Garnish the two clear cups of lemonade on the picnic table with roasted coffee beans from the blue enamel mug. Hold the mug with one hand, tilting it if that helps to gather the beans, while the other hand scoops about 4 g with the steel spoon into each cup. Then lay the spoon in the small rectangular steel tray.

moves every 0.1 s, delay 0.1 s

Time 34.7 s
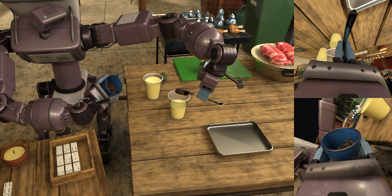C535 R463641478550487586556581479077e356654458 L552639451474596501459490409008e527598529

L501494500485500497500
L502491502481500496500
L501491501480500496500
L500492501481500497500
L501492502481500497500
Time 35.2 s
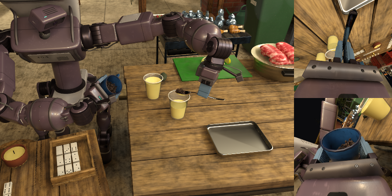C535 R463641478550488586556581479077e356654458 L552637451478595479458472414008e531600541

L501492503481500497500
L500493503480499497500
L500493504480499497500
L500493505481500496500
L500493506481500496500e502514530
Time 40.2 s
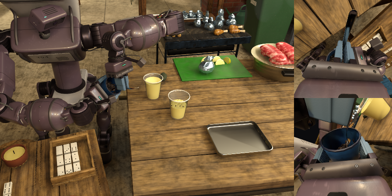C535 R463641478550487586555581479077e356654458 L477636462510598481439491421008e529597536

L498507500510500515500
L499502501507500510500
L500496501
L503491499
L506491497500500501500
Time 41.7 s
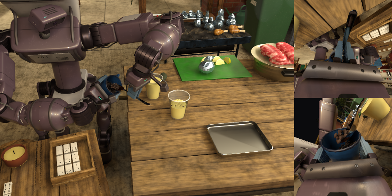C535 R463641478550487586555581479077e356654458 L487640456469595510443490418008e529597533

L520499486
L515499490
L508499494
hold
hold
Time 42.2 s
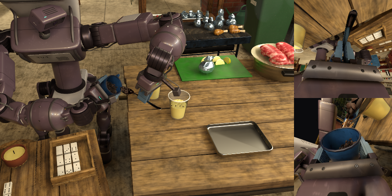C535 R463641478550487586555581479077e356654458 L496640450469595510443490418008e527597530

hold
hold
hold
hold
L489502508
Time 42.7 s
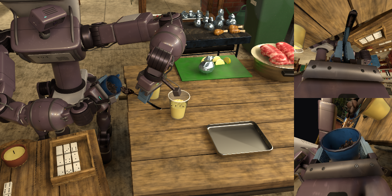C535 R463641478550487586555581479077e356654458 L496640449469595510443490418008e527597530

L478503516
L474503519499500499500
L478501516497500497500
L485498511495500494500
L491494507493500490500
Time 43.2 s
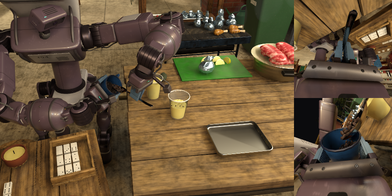C535 R463641478550487586555581479077e356654458 L488641456471595509443490418008e529597534

L496491503492500487500
L497490502491500486500
L498490501490500486500
L498490502489500485500
L497490503489500485500
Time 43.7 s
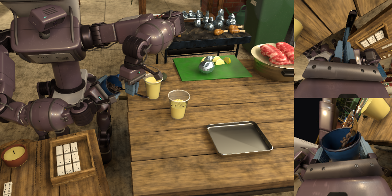C535 R463641478550487586555581479077e356654458 L485637458491599494441490420008e529597536

L495490503489500485500
L494491504490500485500
L494491504490500485500
L493492505490500485500
L492493506490500486500
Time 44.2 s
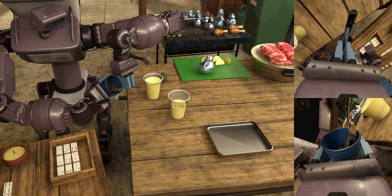C535 R463641478550487586555581479077e356654458 L482632459517596476438491422008e529596537

L490499507494500491500
L490505507
L491508507
L493506505
L496505503503500504500
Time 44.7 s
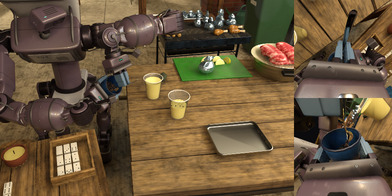C535 R463641478550487586555581479077e356654458 L478632463529590468437492422008e529596535

L500506500505500508500
L502507498508500512500
L501507497510500514500
L500507498511500516500
L500508499511500516500
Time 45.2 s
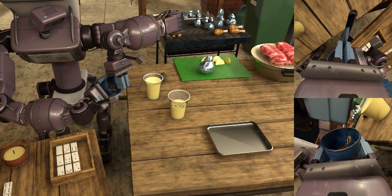C535 R463641478550487586555581479077e356654458 L477635463516596477438491422008e529596536

L500508500511500516500
L499507500510500515500
L499502501507500510500
L500496501
L502492499
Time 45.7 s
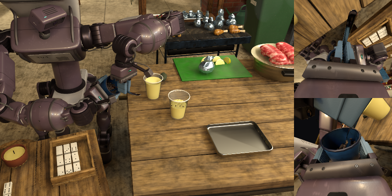C535 R463641478550487586555581479077e356654458 L477639463491599494441490420008e530597537

L505492497501500501500
L506498496504500506500
L505505497508500511500
L504511498511500515500
L505512498511500516500
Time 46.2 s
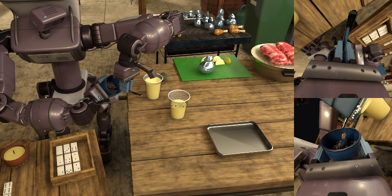C535 R463641478550487586555581479077e356654458 L479637461484599500442490419008e529597537

L509508495507500511500
L514502490503500505500
L520499485
L524498483
L526499482
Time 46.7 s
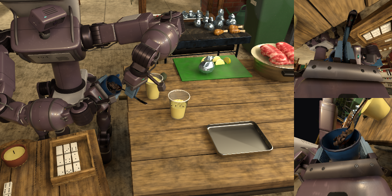C535 R463641478550487586555581479077e356654458 L485640458469594510443490418008e529597534

L524499483
L519499486
L514499490
L508499494
hold
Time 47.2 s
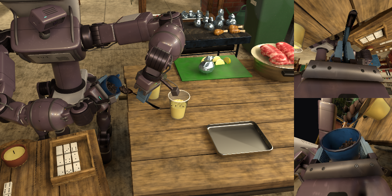C535 R463641478550487586555581479077e356654458 L496640450469594510443490418008e527596530

hold
hold
hold
hold
hold
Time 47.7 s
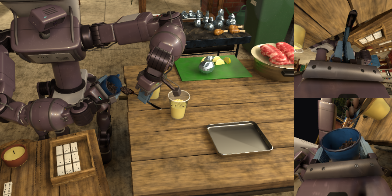C535 R463641478550487586555581479077e356654458 L496640449469595510443490418008e527596530

L504498504
L509496508
L516492515
L522489521
L528487526500501501500
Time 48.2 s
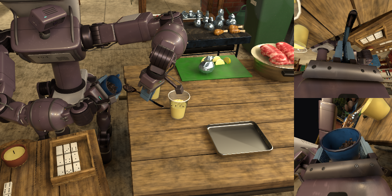C535 R463641478550487586555581479077e356654458 L500638452469595510443490418008e528597533

L531486529
L531487529
L531487529e505506527
L531487530e505504527
L531487531501501499500
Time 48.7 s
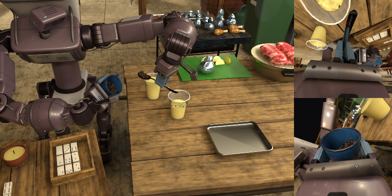C535 R463641478550487586555581479077e356654458 L514632466468594510443489419008e533601547

L531487530
L531489530500501500500
L531490531500501500500
L529493532
L519502527499502499500
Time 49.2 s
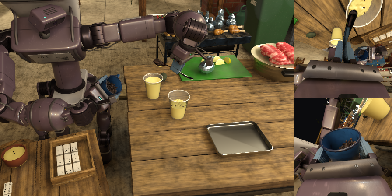C535 R463641478550487586555581479077e356654458 L530626482469595511441490420008e535605560

L506514520498503498500e499501525
L489522504498503497500e498494516
L476525491
L471523482499501498500
L474520484
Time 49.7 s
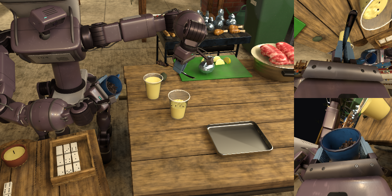C535 R463641478550487586555581479077e356655458 L530632488473596510438490422008e534605568

L480514487498500499500
L486510491
L494505495
hold
L500499500500500500500
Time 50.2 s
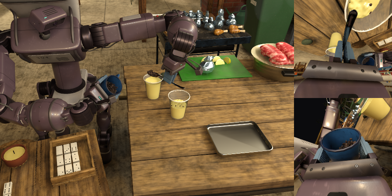C535 R463641478550487586555581479077e356655458 L522639482474596508438490423008e534605564

hold
hold
L500500500
L500500500497500502500
L499499500490500505500
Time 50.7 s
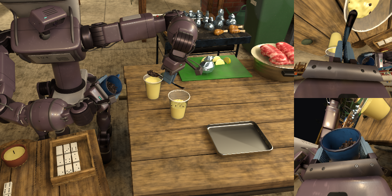C535 R463641478550487586555581479077e356655458 L521639482474596508438490423008e534605564

L499498500485500508500
L499497500483500510500
L500497499483500510500
L500497499482500510500
L500498500482500510500
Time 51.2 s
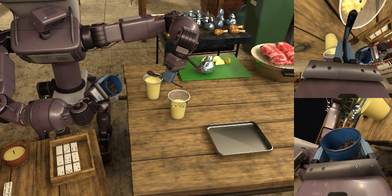C535 R463641478550487586555581479077e356655458 L521638482462592486440465428008e534610574

L500498501483500510500e497514523
L500498501483500509500
L500497501483500509500
L500498501483500510500
L501498501483500510500
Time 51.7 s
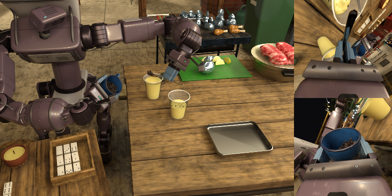C535 R463641478550487586555581479077e356654458 L521637482449576461448436443008e533618584

L501497503483500510500
L502497504483500510500
L502497504483500510500
L502498503483500510500
L502498504483500510500
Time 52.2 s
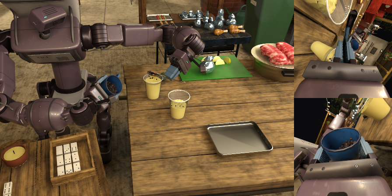C535 R463641478550487586555581479077e356654458 L522636483438552441461414466008e530632592

L503498504483500510500
L503498504483500509500
L502497504483500509500
R502500498498502499500 L503492502487499508500
R505499494494505496500 L505483498495497505500
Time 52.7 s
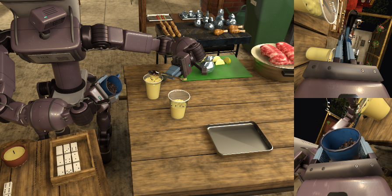C535 R463641478550487586555581479077e356654458 L523635485432522430476403493008e525651594

R507499491490507493500 L514481489504493502500e509481494
R508498490489509491500 L526491478511487502500e513468494
R509499490489509491500 L537502469515482504500e515464488
R509499489489509492500 L541509465517480505500e514463486
R509499489489509492500 L541510465517479504500
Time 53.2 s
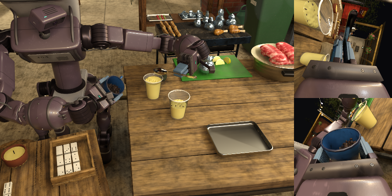C535 R467641474559494581560570461077e356653458 L532630478442522422485403483008e528644591

R509498490489509492500 L540511467518479504500
R509499490489509492500 L538513467518479504500
R509499489489509492500 L537514467518479504500
R508499490489509492500 L536514468517479504500
R508498490489509492500 L536514469517479504500
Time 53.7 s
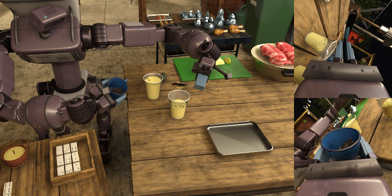C535 R471640468570500571561551440077e356652457 L552636461468544416503412453008e534625580

R508499489489509492500 L534516468518479504500
R509498489489509492500 L533516468518480504500
R509498490489508492500 L531515469518480504500
R509498490488508491500 L531516469517480504500
R508499489489509491500 L529517469517480504500
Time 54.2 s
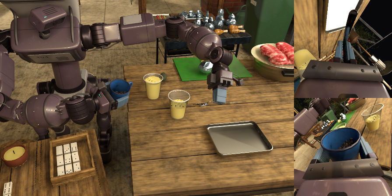C535 R475640463580502559556529423077e356652457 L569643446491566425529430435008e535608558

R508499489489509492500 L528518468517480504500
R508498490490508493500 L525517471515482503500
R507498492491507494500 L519515477512486502500
R505499494493506494500 L515514483510489501500
R504499495494505495500 L512515485508491501500
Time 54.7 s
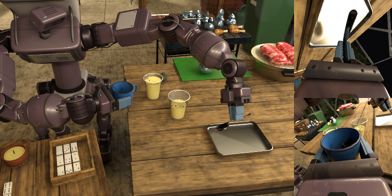C535 R479639458588501547547507412077e356654458 L582651432507583445553450432008e526600525

R503499496 L507522488505494501500
L504529493503496501500e488533477
L502528499e496526491
L501521501e498517496
L500511501
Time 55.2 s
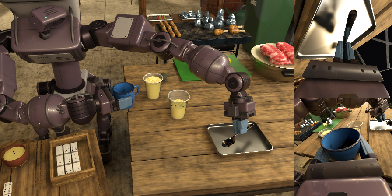C535 R481639456590500543543501410077e357655459 L585662427510588453561457433008e518613508

hold
hold
hold
hold
hold
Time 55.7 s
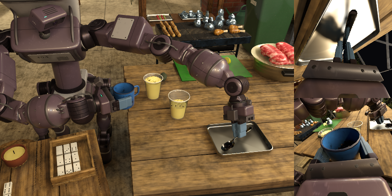C535 R481639456590500543543501410077e357655459 L585665427511588453561457433008e518614508

hold
hold
L500500500
hold
hold
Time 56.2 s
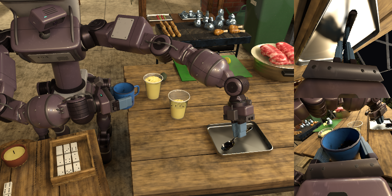C535 R481639456590500543543501410077e357655459 L585665427511588453561457433008e518614508

hold
hold
hold
hold
hold
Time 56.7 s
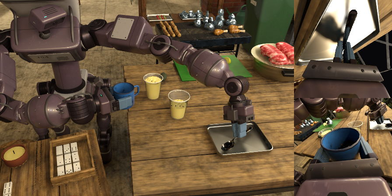C535 R481639456590500543543501410077e357655459 L585665427511588453561457433008e518614508

hold
hold
hold
hold
hold
